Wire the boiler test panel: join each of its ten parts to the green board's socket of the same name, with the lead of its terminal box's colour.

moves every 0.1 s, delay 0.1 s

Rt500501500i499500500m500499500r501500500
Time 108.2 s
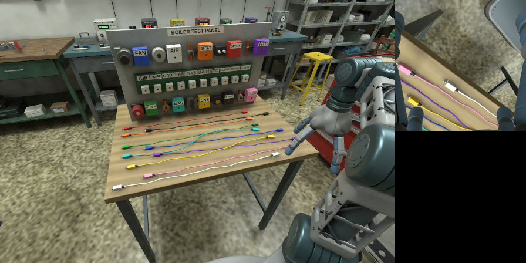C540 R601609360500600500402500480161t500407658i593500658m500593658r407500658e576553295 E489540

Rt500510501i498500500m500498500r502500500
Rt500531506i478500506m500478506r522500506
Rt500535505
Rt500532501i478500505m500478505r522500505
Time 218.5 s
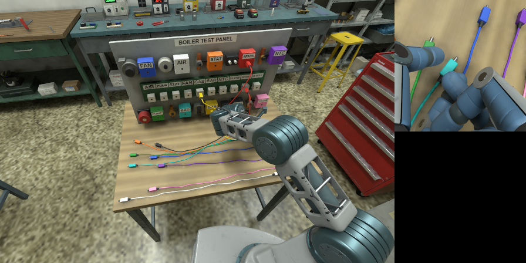C550 R577665377564576510486525404006t500461658i477500598m500486635r499500651e551586317 E509550

R500500500500500500500
R500500500
hold
R500504499
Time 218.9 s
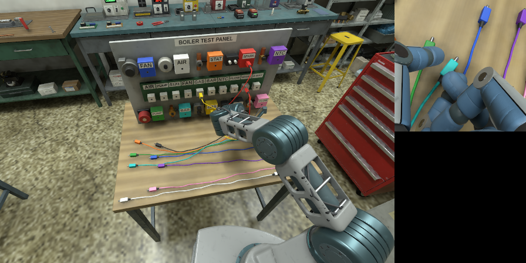C550 R577665377564576510486525404006t500461658i477500598m500486635r499500651e552586317 E509550

R500511498
R500517498
R500518498
R501514499
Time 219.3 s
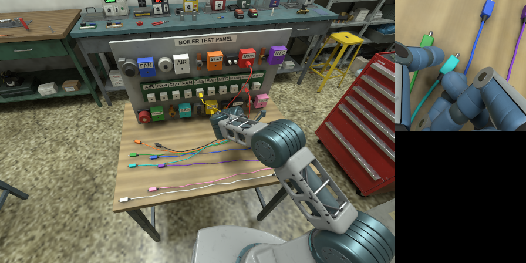C550 R577670377565576510486525404006t500461658i477500598m500486635r499500651e551589317 E509550

R500507500
hold
hold
Rt500511500
Rt500513503
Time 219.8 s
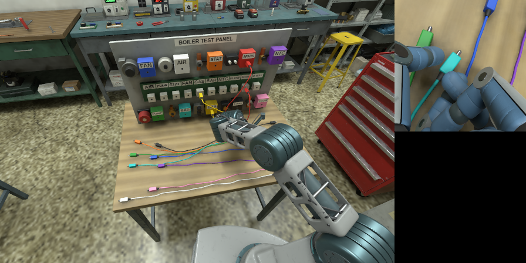C550 R577672377565576510486525404006t500461658i477500598m500486635r499500651e551593317 E509550

Rt500521497
Rt500527490
Rt500530484
Rr505500496
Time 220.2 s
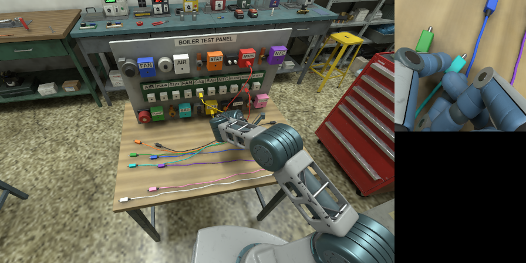C550 R577672377565576511486525404000t500473659i477500598m500486635r499500651e551593317 E509550

Rr507500494
Rt500528485r510500492
Rr513500490
Rr515500488
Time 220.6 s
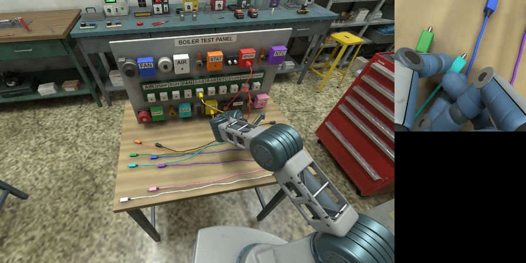C550 R577672377565576510486525404000t500474658i477500598m500486635r499500650e551593317 E509550

Rr516500487
hold
hold
R500489499e500498499
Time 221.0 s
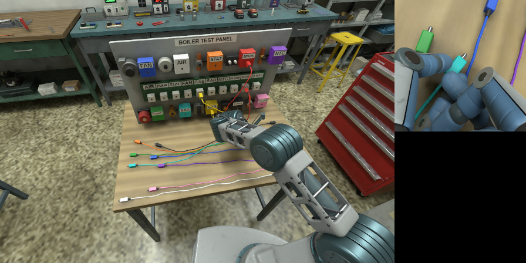C550 R577672377565576511486525404000t500474658i477500598m500486634r499500650e551593317 E509550

R500476499e501488498
R500460500e502479497
R499452500500499500500e501473498
R490459498500496499500
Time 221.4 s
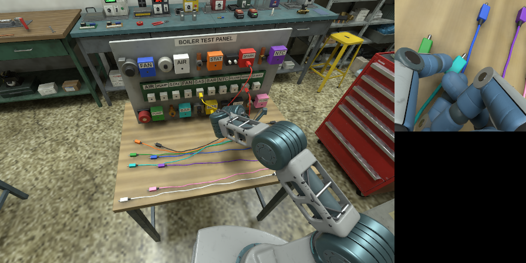C550 R577663376564576511486525404000t500474658i477500598m500486634r499500650e552589316 E509550

R481471495500491499500
R477482496500486500500
R481487497500483500500
R484488498500481500500
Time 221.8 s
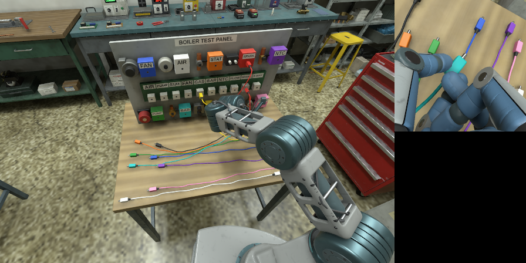C550 R571650375563576519498526403000t500474658i477500598m500486634r499500650e551580310 E509550

R485487498500481500500
R486485498500481500500
R487484499500481501500
R488483500500481501500
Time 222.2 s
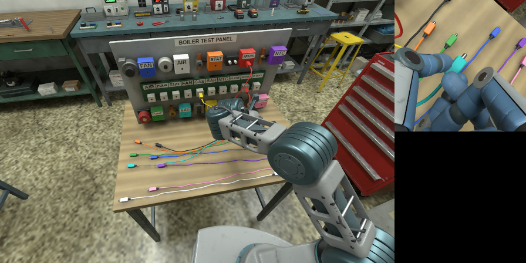C550 R564644375555576535525525406000t500474658i477500598m500486634r499500650e553574299 E509550

R488482500500481501500
R488482500500480500500e517476480
R488483501500480500500e519474484
R488483502500481501500e520476486
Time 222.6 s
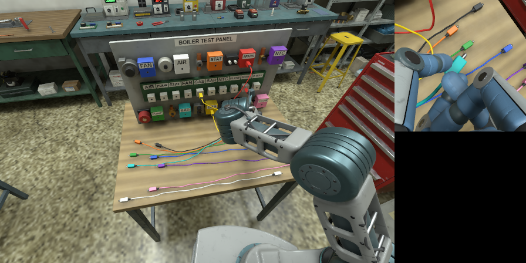C550 R558637376543576549550525417000t500474658i477500598m500486634r499500650e559565289 E509550

R488483502500481501500e520479488
R488483503499481501500e519483489
R487484504499481500500e518487490
R487485505500481500500e517489492
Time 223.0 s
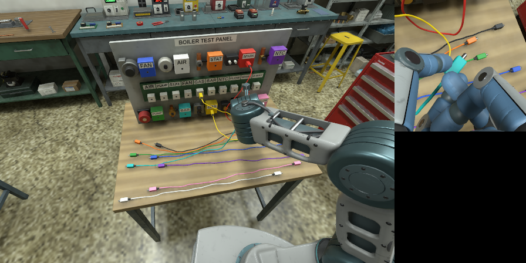C550 R553630377527576559571526434000t500474658i477500598m500485634r499500650e567556284 E509550

R486486506500481501500
R486486508500481501500
R485487509500481501500
R485489511500481500500
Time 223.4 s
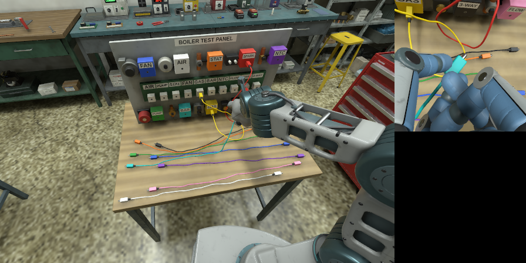C550 R546624379510576564586526456000t500474658i477500598m500485634r499500650e574553280 E509550

R484492512499481500500
R484494514499480501500
R484496516500480501500
R486499518500481501500
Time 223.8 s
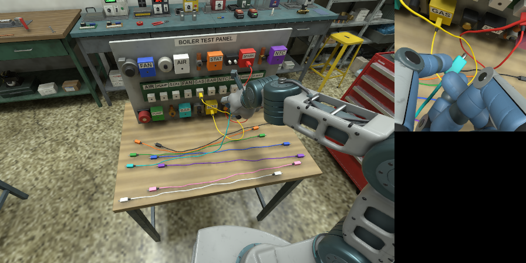C550 R540620384494577564594525478000t500474658i477500598m500485634r499500650e576552282 E509550

R486502519500481501500
R487504520500481500500
R488507522500482500500
R485513529500486501500
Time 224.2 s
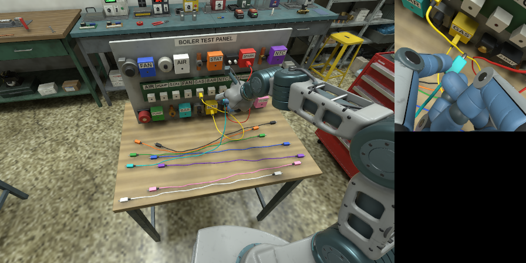C550 R533620392475577558596525508000t500474658i477500598m500485634r499500650e577554289 E509550

R483518536500492501500
R484519535
R489515529
R495508516
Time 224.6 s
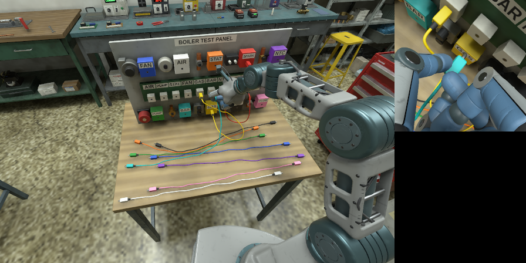C550 R526626403467577554594526521000t500474658i477500598m500485634r499500650e573560305 E509550

R499503506
hold
hold
hold
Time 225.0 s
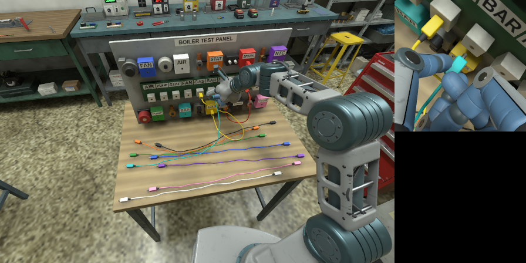C550 R524629410467577554594526521000t500474658i477500598m500485634r499500650e572562309 E509550

R499500504
R499500508499500500500
R499500509
R499500508
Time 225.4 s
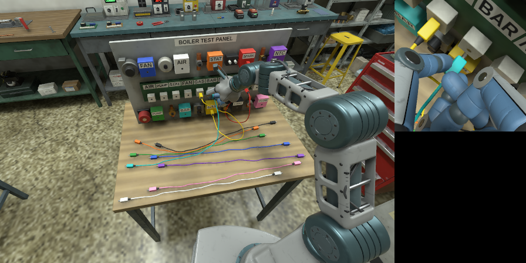C550 R524629412467578554594526521000t500474658i477500598m500485634r499500650e572563311 E509550

R499500507
R499500507
hold
hold
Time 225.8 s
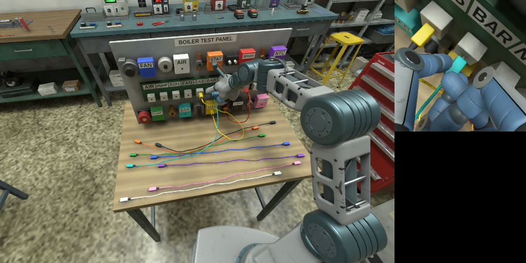C550 R524629414466578553594526521000t500474658i477500598m500485634r500500650e571564314 E509550

hold
R500501506
R500501508
R500501508
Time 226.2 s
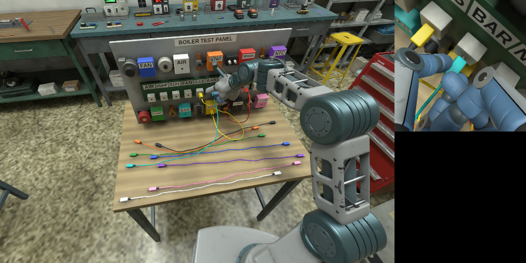C550 R524629415466578553594526522000t500474658i477500598m500485634r500500650e571564314 E509550

R500500508
R501501508
R501501509
hold
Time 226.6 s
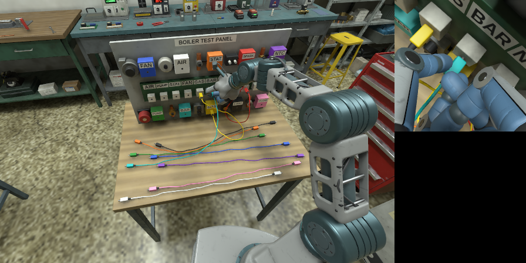C550 R524629415466578553594526522000t500474658i477500598m500485634r500500649e571564315 E509550

R501501509
R501501507
hold
hold
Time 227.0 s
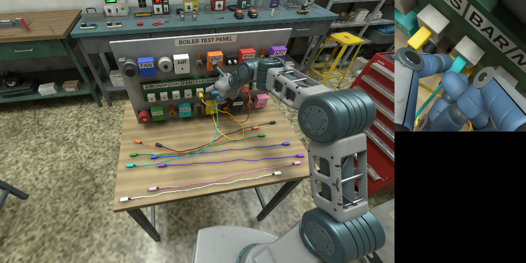C550 R524629416466578553594526522000t500474658i477500598m500485634r500500649e571564316 E509550

R501500502e501504497
R500500498e501502494
R501500497
R501500497
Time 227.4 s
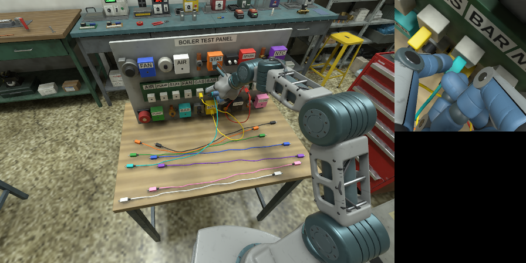C550 R523629415466577554594526521000t500474658i477500598m500485633r500500649e571565314 E509550

hold
hold
Rt500491499r503500499
Rt500486497r504500498
Rt500489495r504500498
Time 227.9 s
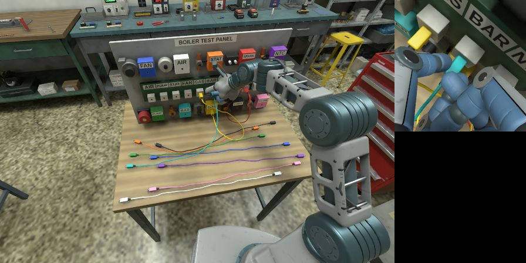C550 R524629415467577554594526521000t500471658i477500598m500485634r500500650e571565314 E509550

Rt500483497r504500497
R499500500t500494502r503500498
Rt500500503
Rt500505503
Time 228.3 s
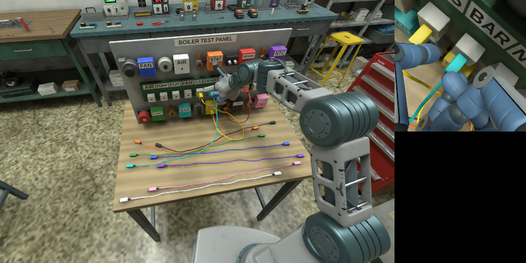C550 R524629414467578554594526521011t500455656i477500598m500485635r499500651e571565313 E509550

Rt500504501
hold
Rt500501500
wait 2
R500487496500499500500
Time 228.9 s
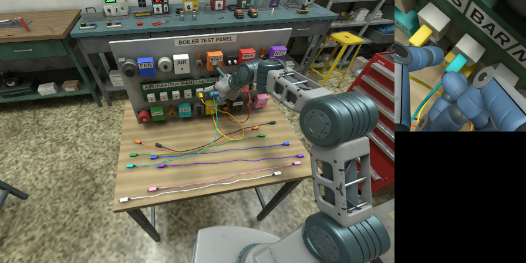C550 R524629414467578554594526521006t500461657i477500598m500486635r499500651e571565314 E509550

R498474491500497500500
R490464482500490500500
R481466474500484500500r504500497
R470479469500481500500
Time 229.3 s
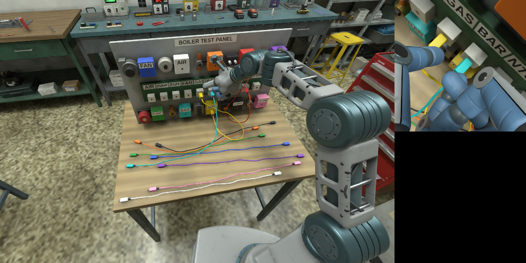C550 R521618409462577550592526530006t500461657i477500598m500486635r499500651e572562311 E509550

R461495466500480500500
R455508467500479500500
R455515470500479500500
R456520471500480501500
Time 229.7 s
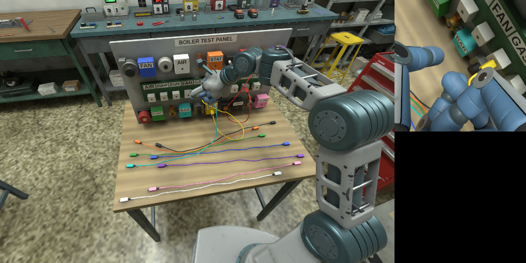C550 R504617395449577538579525555006t500461657i477500598m500486635r499500651e571560308 E509550

R456523473500480501500
R455524473500480501500e484511513
R456525475500480501500e482514516
R456525475500480501500e480515517
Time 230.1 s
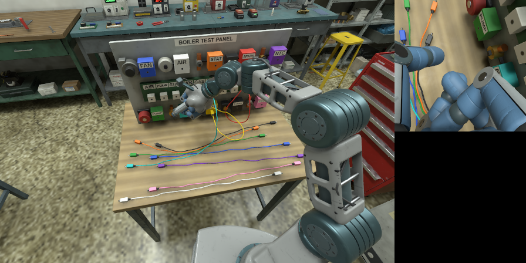C550 R485626383440577522560526576006t500461657i477500598m500486635r499500651e565563312 E509550

R456526475501480500500e477516517
R456527475501481500500
R456527476500481501500
R457527477500481501500
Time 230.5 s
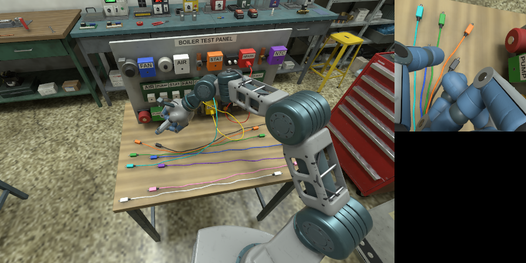C550 R466638372436577504536525590006t500461657i477500598m500486635r499500651e555569319 E509550

R457528477500480501500
R457528476500480501500
R457529477500481501500
R457531478500481501500
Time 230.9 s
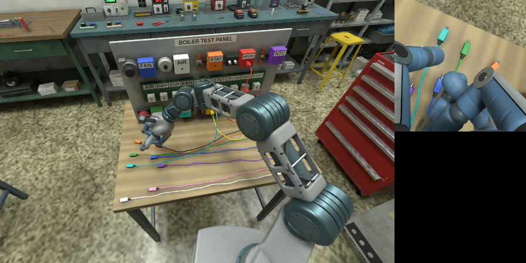C550 R448649361437576486509525596006t500461657i477500598m500486635r499500651e541578328 E509550

R460532479500482501500
R468531485500487500500e467530514
R477526492500493500500e476524509
R489515497
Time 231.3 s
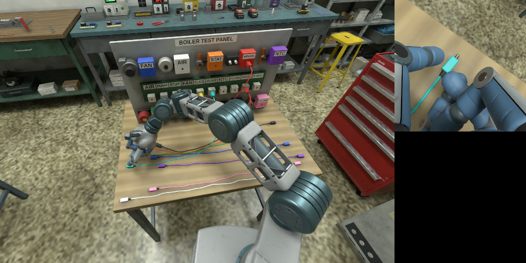C550 R434661354441576472488526596006t500461657i477500598m500486635r499500651e525590336 E509550

hold
hold
hold
hold
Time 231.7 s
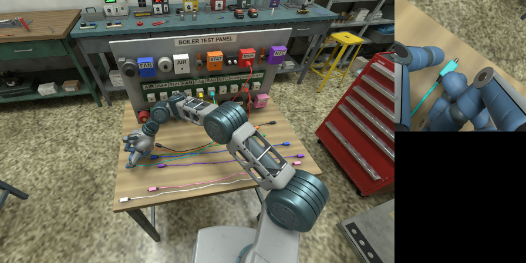C550 R431665353441576471486526596006t500461657i477500598m500486635r499500651e522593337 E509550

R500505499500499500500
R500510499500498501500
R500513499
R500513500500499500500
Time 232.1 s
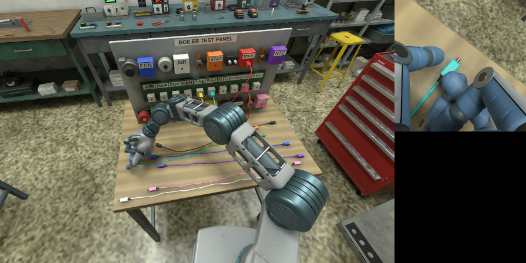C550 R431668353441575470484525595006t500461657i477500598m500486635r499500651e522594338 E509550

R501512500
R500511500
R501507500
hold
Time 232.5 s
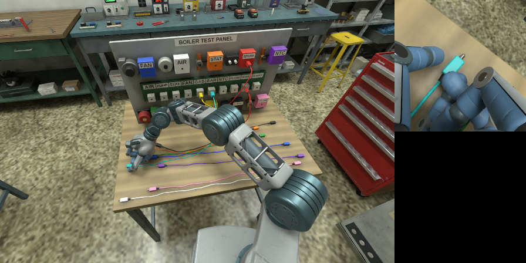C550 R431672353442575470483525595006t500461657i477500598m500486635r499500651e521597338 E509550

Rr503500498
R500501500
hold
Rt500514503
Rt500517501
Rt500525493
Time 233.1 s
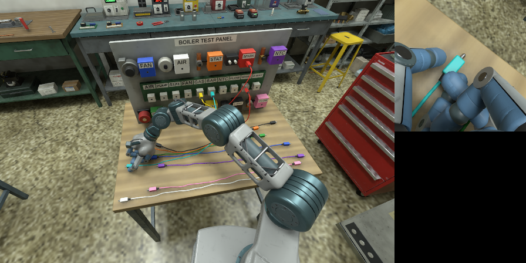C550 R431672353442575470483525595000t500468660i477500598m500486635r499500650e521597339 E509550

Rt500531485
R500502501t500532482
Rt500532482r506500496
Rr509500493
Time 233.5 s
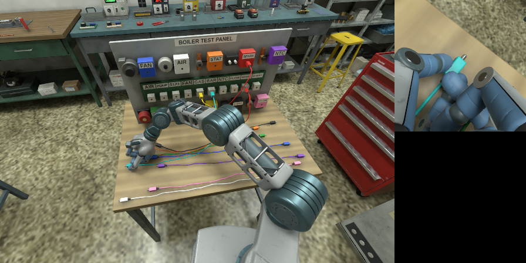C550 R431672353442575470483525595000t500474659i477500598m500486635r499500651e521597339 E509550

Rt500531482r512500491
Rr514500489
Rr516500487
hold
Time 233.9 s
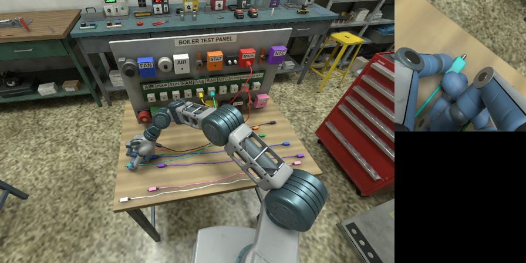C550 R431672353442575470483526595000t500474658i477500598m500486634r499500650e521597339 E509550

hold
R503490501501502500500
R508478502501505500500
R514469504500511500500
